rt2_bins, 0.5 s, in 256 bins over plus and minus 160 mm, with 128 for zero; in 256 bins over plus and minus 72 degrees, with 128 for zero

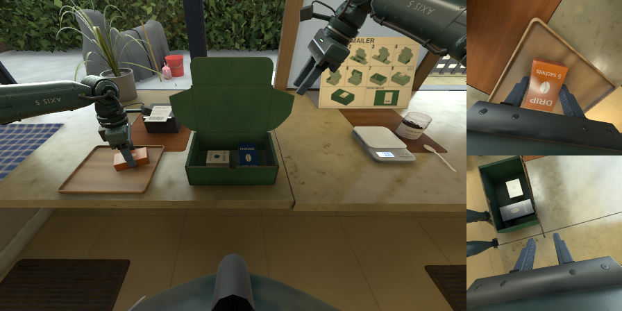R 605 -180 1146, 11 38 -92, 99 -6 10, 35. L 543 318 949, -1 0 -100, -92 -38 1, 58. Base. Head 0 42. Camera 113 0 1337, 74 0 -67, 0 -100 0

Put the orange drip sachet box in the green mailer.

0 128 128 128 128 128 128 174 128 127 153 128 128 127 136 128 128 128 128 128
